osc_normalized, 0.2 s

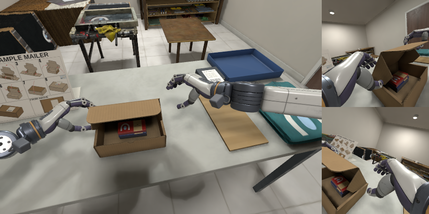R 516 -150 186, 31 54 -78, 82 26 50, 60, tips 15 9 124, 21 84 125, 4 84 125, -13 85 121, -27 87 109. L 523 149 137, 19 -74 -64, -75 32 -59, 55, tips 15 -12 124, 21 -83 125, 4 -81 125, -13 -81 122, -28 -84 109. Base. Head -12 46. Camera 129 -17 552, 68 -14 -72, -21 -98 0

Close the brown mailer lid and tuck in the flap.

[0.010, -0.017, 0.110, -0.132, 0.102, -0.134, -0.33, 0.000, -0.009, 0.000, 0.000, 0.009, 0.000, 0.000, 0.009, 0.000, 0.000, 0.009, 0.000, 0.000, 0.016, 0.000, 0.009, 0.009, -0.021, -0.008, 0.136, 0.062, -0.14, 0.000, 0.000, 0.000, 0.000, 0.000, 0.000, 0.000, -0.006, 0.000, 0.000, 0.000, 0.000, 0.000, 0.000, 0.000, 0.000, 0.000, 0.000, 0.000, 0.000]
